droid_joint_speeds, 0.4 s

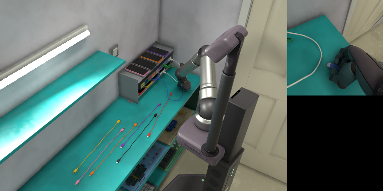R joints 50 65 20 83 101 -37 -11, 514 -407 803, 53 -8 -84, -64 -69 -34, 4, tips 18 33 107, 20 59 107, 6 44 70, -10 40 62, -21 40 56. Torso joints 722. Base. Camera -438 1069 2165, 52 -57 -64, -73 -68 1

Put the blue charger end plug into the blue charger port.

[0.06, -0.16, 0.08, 0.08, 0.11, -0.07, -0.13, 1.00, 0.000, -0.006, 0.004, -0.002, 0.007, 0.005, 0.000, 0.000, -0.009, 0.000, 0.001, -0.008, 0.001, 0.003, -0.006, 0.001, 0.000, 0.000, 0.000]
